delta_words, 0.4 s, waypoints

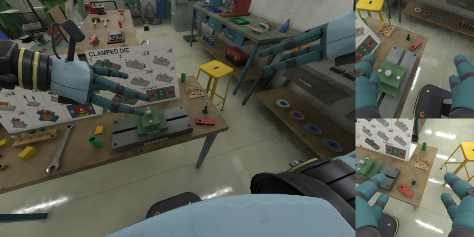R 256 139 315, -47 62 62, 79 0 61, 86, tips 19 -50 131, 19 52 131, -19 52 131, -19 -52 131. L -119 190 233, 69 60 41, 58 -12 -80, 112, tips 19 66 131, 19 -66 131, -19 -66 131, -19 66 131. Base. Camera 504, 0 79 62, 100 0 0

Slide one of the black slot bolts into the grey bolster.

R left 16 down 113 away 45 tipaway 5 ccw 16 tipleft 5 close 35t500519500i500482500m500482500r500518500 L right 0 B500500500
